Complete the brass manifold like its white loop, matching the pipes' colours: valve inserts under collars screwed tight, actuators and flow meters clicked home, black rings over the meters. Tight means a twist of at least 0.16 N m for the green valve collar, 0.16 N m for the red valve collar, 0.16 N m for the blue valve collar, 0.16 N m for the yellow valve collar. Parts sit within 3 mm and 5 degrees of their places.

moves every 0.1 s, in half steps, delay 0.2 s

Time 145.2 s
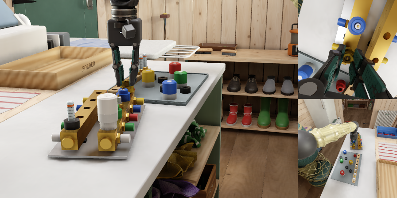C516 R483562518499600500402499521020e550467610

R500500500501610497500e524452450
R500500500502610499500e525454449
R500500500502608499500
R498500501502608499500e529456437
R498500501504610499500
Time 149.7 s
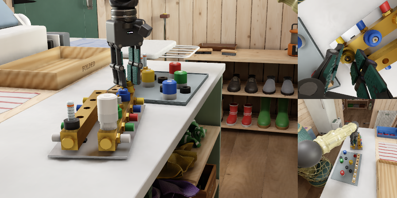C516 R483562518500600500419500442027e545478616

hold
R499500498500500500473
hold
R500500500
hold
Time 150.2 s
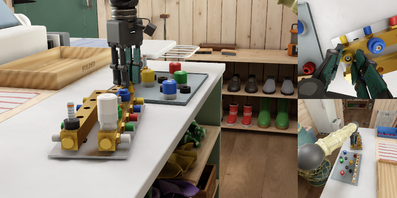C516 R483562518500600500432500427027e544480618

R503500501500506500500
R503500501500532500500
R502500499502564499500e510476487
R502500499502588499500
R500500500502604499500e517458476
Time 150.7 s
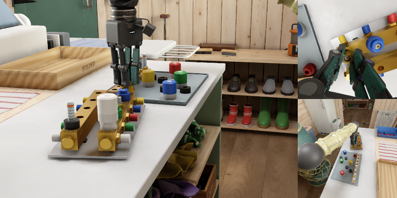C516 R483563517500600500425500434020e545479617

R500500500502610499500
R500500500502610499500e520452469
R500500500502608499500
R500500500501608497500e521452460
R500500500503610497500e522454457
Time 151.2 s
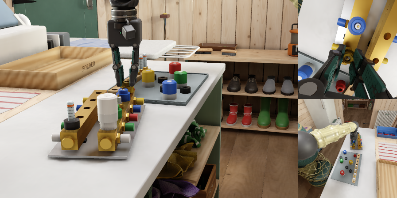C516 R483563517499600500402499521020e549468611

R500500500503610497500
R500500500502610499500e525452448
R500500500502610499500
R500500500502610499500e528454440
R498500501502608499500
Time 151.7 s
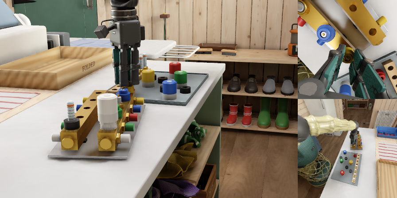C516 R483563517500600500467500594020e555455599

R498500501502608499500
R498500501504610499500e531460424
R498500501504610499500
R499500503504608499500e532468417
R499500503504608500500
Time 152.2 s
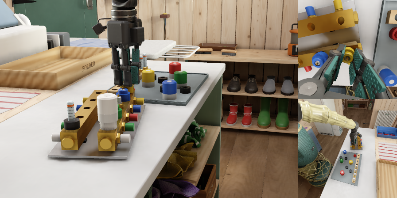C516 R483563517500600499564501577020e563444581

R499500503504606499500e532478412
R499500503504586499500
R499498503504562499500
R499498503504534499500
hold
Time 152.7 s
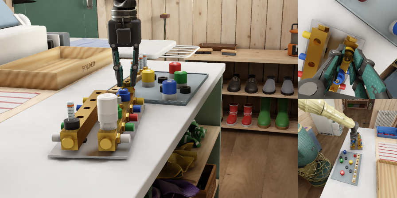C516 R483563517500600499600500493020e572437561

hold
R499498503500500500510
R499498503502500499507e498502505
R500500500502498499500e497502503
hold
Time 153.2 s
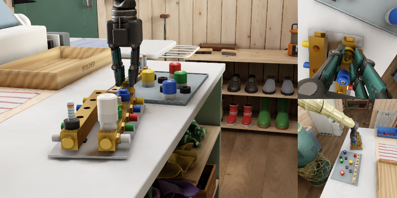C516 R483562517500600499597500477026e573436556

R501500497500496500500
R500500500500484500500
R501502502500466500500
R500502500500432500500
R502500499500404500500e470518578
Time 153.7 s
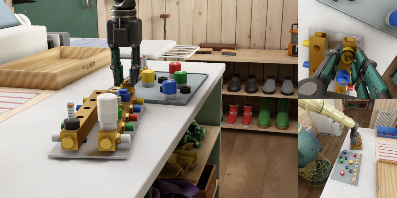C516 R483562518500600500598500482027e572437558

R500500500498392501500
R501500502498390501500
R502500499500388500500e465534582
R501498497500390500500
R498500501497390499500
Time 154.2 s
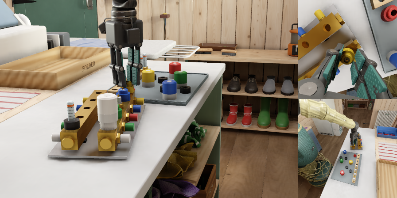C516 R483563518500600500578500562027e565441576

R500500500497388499500e467546571
R502500499500390500500e470550565
R500500500500390500500
R500500500498388501500e472550554
R500500500498388501500
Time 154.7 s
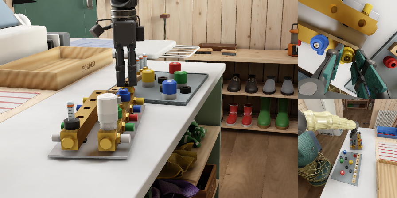C516 R483563518500600500486500599027e557453596

R502502499498390501500e475550546
R501500497500390500500
R500500500500390500500e476552537
R502500499498388501500
R500502500498388501500e481550533
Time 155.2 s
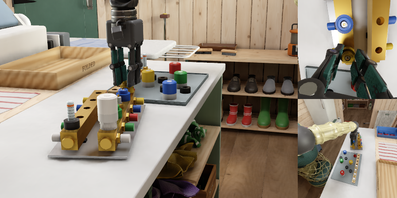C516 R483563518500600500407500537027e550466609

R499500498498392501500
R499500498500404500500e485540521
R502500499500422500500
R502500499500454500500
R500500500500484500500
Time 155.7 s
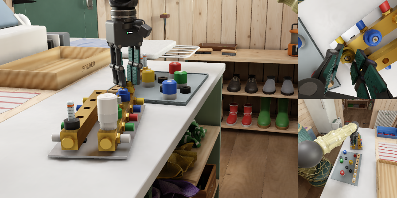C516 R483563518500600500418500442027e545479617

hold
R500500500500500500473
hold
hold
hold
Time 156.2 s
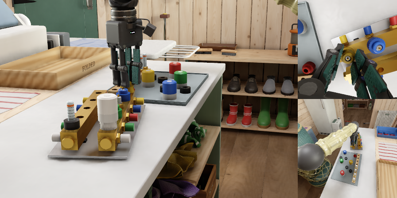C516 R483563518500600500432500426024e544481618

R502500499500506500500
R502500499500532500500e503492497
R502500499500564500500
R502500499502588499500e512466482
R502500499502602499500
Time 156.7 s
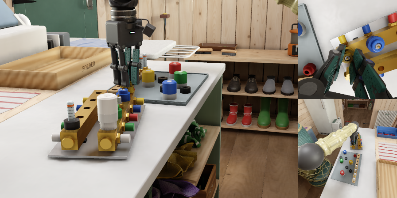C516 R483563517500600500425500434020e544480617

R502500499502608499500e518456474
R500500500502610499500
R500500500501610497500e520452464
R500500500501610497500e522452462
R500500500501610497500e522452457
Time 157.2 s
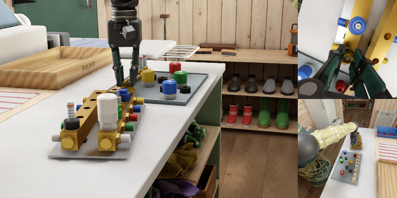C516 R483563518499600500402499520020e549469611

R500500500502610499500e522452453
R500500500502610499500
R500500500502610499500e526454445
R498500501504610499500
R498500501502608499500
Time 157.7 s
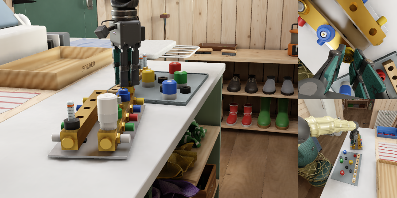C516 R483563517500600499467501594020e555456600

R498500501502610499500e531456430
R498500501504610499500
R498500501504610499500e532464421
R498500501504608500500
R499500503504608500500e533470414
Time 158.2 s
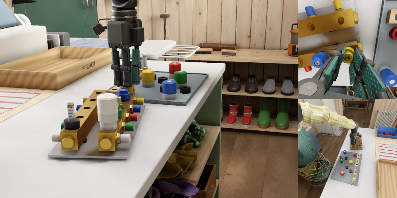C516 R483563517500600499564501577020e563444582

R499500503504606499500
R499500503504586499500
R499500503504562499500
R499498503502534499500
hold
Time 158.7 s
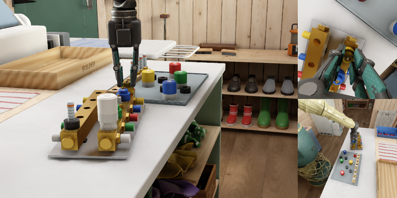C516 R483563517500600499600500492020e571437562

hold
R499498503502498499510
R499498503502498499507
hold
R500500500
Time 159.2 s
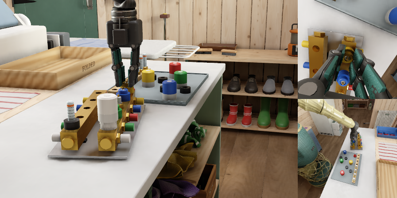C516 R483563517500600500597500477020e572437557

R501502497500496500500e497502508
R501502497500484500500e492504518
R500502500500466500500
R501500502500434500500
R502500499500404500500e472518577
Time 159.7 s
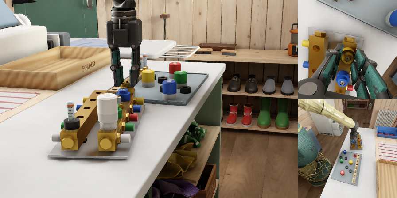C516 R483563517500600500598500482027e572437559

R500500500498390501500
R498500501498388501500
R500500500500390500500e466534580
R503500497500390500500
R500500500498390501500e467544575
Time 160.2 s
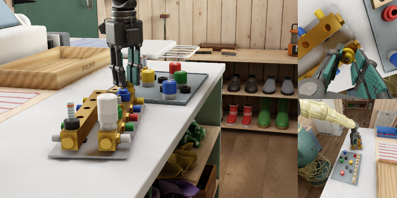C516 R483563518500600500578500562027e565442577

R500500500498388501500
R502500499500388500500e469548564
R502500499500390500500
R500500500500390500500e473550553
R500500500500390500500
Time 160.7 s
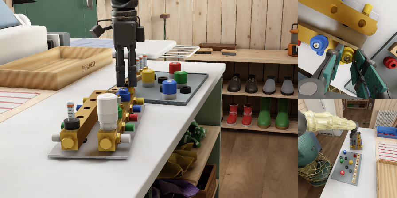C516 R483563517500600500485500599027e556454597

R500500500498388501500e474552544
R501500497497388499500
R500500500500390500500e478552537
R500500500500390500500
R502500499498388501500e480550531
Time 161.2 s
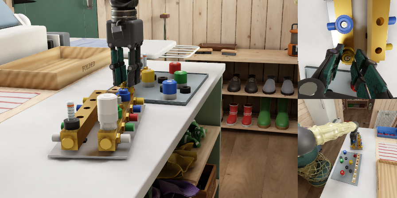C516 R483563518500600500407500537027e549467610

R502500499498390501500
R500502500500404500500e485540521
R499500498500422500500
R501500497500454500500
hold
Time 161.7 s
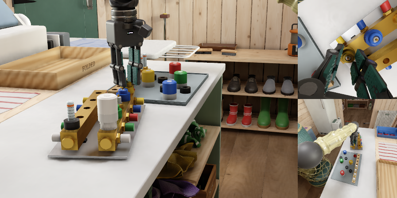C516 R483563518500600500418500442027e544479617

hold
R500500500500500500473
hold
hold
hold
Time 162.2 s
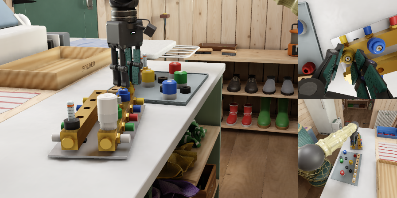C516 R483563518500600501432500427026e544481618

R502500499500506500500
R502500499500536500500e503492497
R502500499500568500500
R503500501500590500500e512466482
R500500500502604499500
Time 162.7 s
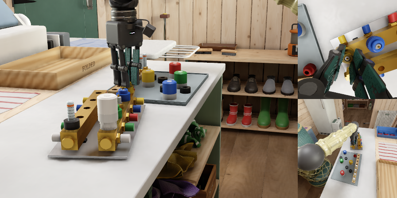C516 R483563517500600500424500435020e544481617

R500500500502610499500e517454472
R500500500502610499500
R500500500501610497500e520452464
R500500500501610497500e522452462
R500500500501610497500e522452457
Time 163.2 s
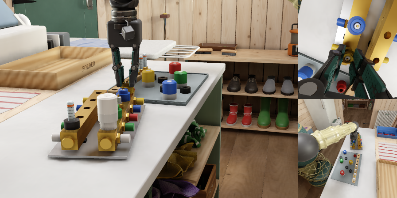C516 R483563517499600500403500523020e548469611

R500500500504610499500e522452453
R500500500504610499500
R500500500502610499500e526452445
R500500500502610499500
R498500501502610499500e529454435
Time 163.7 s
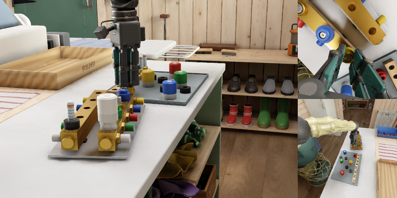C516 R483563517500600500470500595020e555456600

R498500501502610499500
R498500501502610499500e531460426
R498500501504610499500
R498500501504610499500e532468417
R499500503504610499500
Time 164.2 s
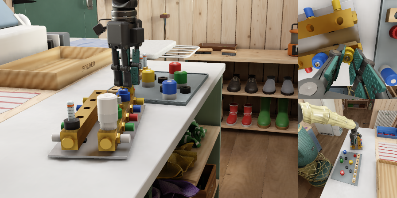C516 R483563517500600499566501575020e563444583

R499500503504608499500e531476415
R499500503503586501500
R498500501503558501500
R499500503502534499500
hold
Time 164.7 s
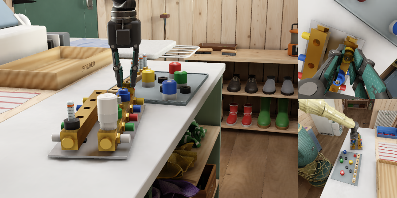C516 R483563517500600500600500493020e570438563

R499500503501502502500
hold
hold
R499500503500500500510
R499500503500500500508
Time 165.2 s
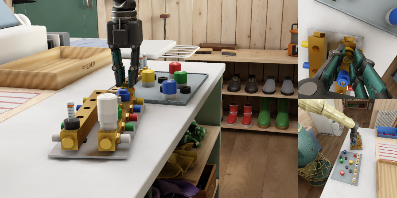C516 R483563517500600500597500477019e572437559

hold
hold
R501496497
R500484500
R499472509500498500518
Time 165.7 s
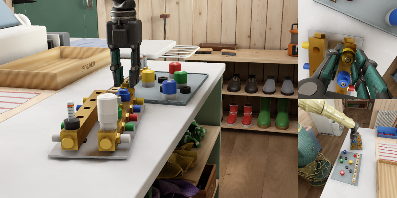C516 R483563518500600500597500477028e572437560

R500470532500490500500e511488534
R499480558500480500500e507490557
R499496586500472500500e501496579
R500510599500466500500e497504591
R499520597500464500500e494510590
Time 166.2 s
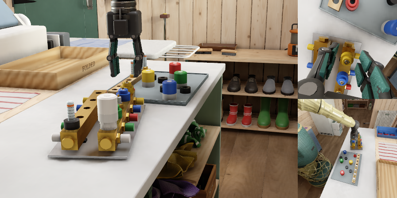C516 R483557524500600500599500485045e574435566

R499524586500464500500e492512580
R500522566502464499500e492514568
R499520548502464499500
R500516528500474500500
R499510513500486500500
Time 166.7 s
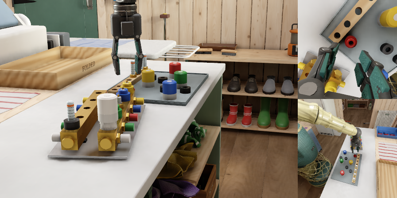C516 R483562548500600500598500518046e572437589

R501504504
R500500500501498502500
hold
R500500500500500500500
R500502500500500500488
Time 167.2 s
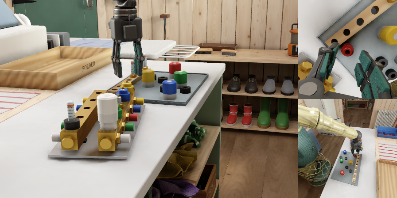C516 R482565552500600500595500531046e571439594

R500512500
R502524499
R500536500
R500542500
R500532500
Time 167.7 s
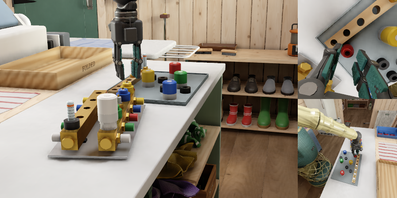C516 R483567552499600500595501531034e570440594

R502518499e490508502
R501508497
hold
hold
R500500500500500500466
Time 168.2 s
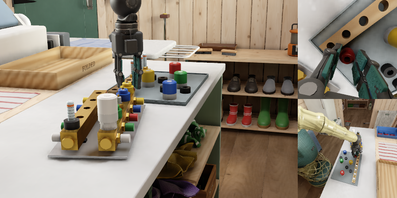C516 R483575552500600500595500531034e567442593

hold
hold
hold
R502498499
hold
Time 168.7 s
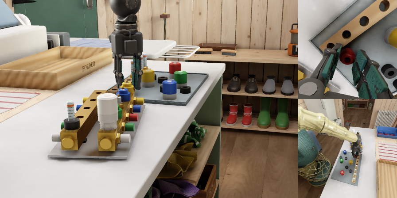C516 R482575552500600500595500531030e567443593

hold
hold
R499488498
R500476496500498500500
R500460489500486500500
R499452481502470499500
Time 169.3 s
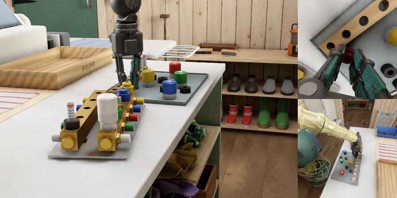C516 R482574552500600500595500531020e567442593

R497444465500454500500e507500523
R497442448500444500500e500506523
R499448436499440498500
R498456428499438498500
R496464422498438501500
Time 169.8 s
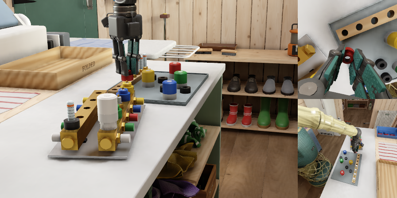C516 R482561545500600500580500560020e570441597

R497472420498440501500
R499476419500440500500e472522487
R498480417500440500500
R496484418498440501500
R497486415498438501500
